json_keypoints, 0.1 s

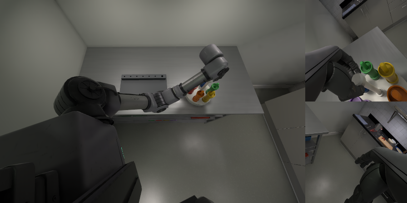R 486 -386 1225, 0 0 -100, 100 0 0, 96, tips 15 -12 123, 26 105 124, 5 106 125, -16 106 122, -40 102 103. L 640 254 1069, 0 1 -100, -98 18 0, 25, tips 14 -26 124, 22 -66 126, 5 -65 125, -12 -42 56, -28 -40 51. Base. Head 69 69. Camera 180 52 1613, 13 34 -93, 93 -36 0
{"right": {"points": [485.7, -386.1, 1345.2, 427.7, -386.0, 1225.2, 543.7, -386.0, 1225.2], "thumb": [15.0, -12.1, 123.1], "index": [25.9, 105.4, 124.4], "middle": [5.0, 106.3, 125.3], "ring": [-16.1, 106.2, 121.7], "little": [-39.7, 102.0, 103.2]}, "left": {"points": [640.2, 253.2, 1188.9, 618.2, 258.3, 1068.9, 662.3, 250.2, 1068.8], "thumb": [14.0, -25.5, 124.5], "index": [22.1, -65.7, 125.6], "middle": [5.0, -65.2, 125.5], "ring": [-11.7, -42.0, 56.3], "little": [-27.6, -39.6, 51.0]}, "base": [0.0, 0.0, 0.000], "head": [1.199, 1.199]}

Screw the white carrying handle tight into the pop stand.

{"right": {"points": [485.8, -386.1, 1345.3, 427.8, -386.0, 1225.3, 543.8, -386.1, 1225.4]}, "left": {"points": [640.7, 254.0, 1189.0, 628.5, 263.0, 1069.1, 652.6, 245.2, 1069.0], "thumb": [15.2, -40.5, 120.8], "index": [21.2, -58.6, 123.8], "middle": [5.0, -58.8, 123.3], "ring": [-11.6, -42.4, 55.9], "little": [-27.4, -39.6, 51.0]}, "base": [0.0, -0.1, 0.000]}
